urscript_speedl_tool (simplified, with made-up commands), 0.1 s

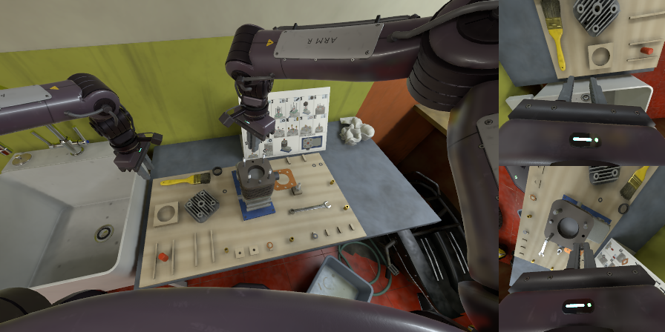R 13 419 401, 0 100 -1, -71 0 70, 7. L -336 504 366, 1 100 1, -2 1 -100, 30. Base. Head 3 52. Camera 1495, 0 79 61, 100 0 0

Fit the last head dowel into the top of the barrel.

right: speedl(in_tool([-0.003, 0.004, -0.001, 0.00, 0.00, 0.00]), a=5)
right: rq_move(255)
left: speedl(in_tool([0.000, 0.000, 0.000, 0.00, 0.00, 0.00]), a=5)
left: rq_move(186)
set_base([0.000, 0.000, 0.00])
set_head([0.00, 0.00])
